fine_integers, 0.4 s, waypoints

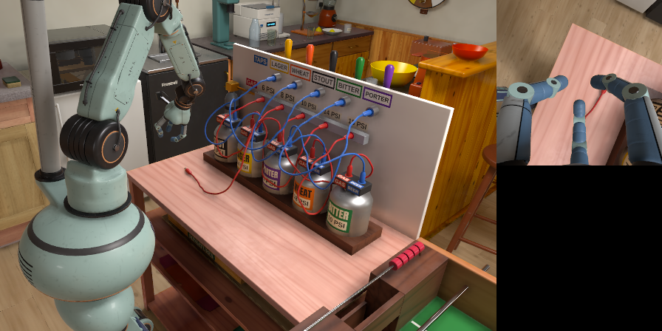R 355 302 213, -15 49 -86, 98 -5 -19, 35, tips 0 -26 147, 22 13 147, -22 13 147. Base. Camera -334 -948 844, 57 67 -47, 77 -64 3
35521,30238,21251,-19612,-17735,-3105,3536,0,-2555,14664,2230,1291,14673,-2216,1306,14657,0,0,0

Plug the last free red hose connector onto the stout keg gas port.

36404,30234,16204,-21710,-12357,-2053,3505,0,-2553,14668,2235,1293,14604,-2178,1223,14614,16,1,-2
